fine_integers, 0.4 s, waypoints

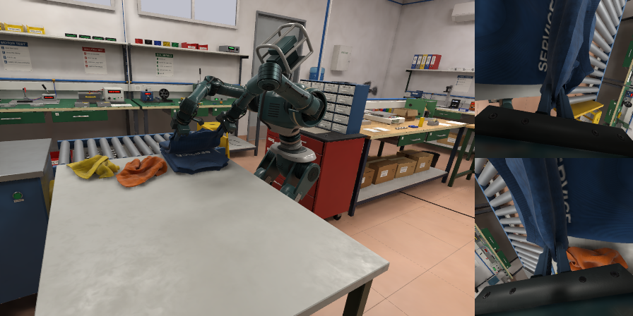R 570 -113 940, 8 -60 -79, -1 80 -60, 10. L 347 -113 938, 24 -58 -78, 0 -80 60, 10. Base. Camera 945 1081 1274, -49 -81 -33, -86 50 6
57048,-11346,94013,-543,29046,-9773,1039,34653,-11288,93762,24880,992,3012,1031,0,0,0

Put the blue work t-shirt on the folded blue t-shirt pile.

57013,-10495,91624,-629,28951,-9415,623,34613,-10404,91392,24992,1036,3153,642,-2,-6,-1
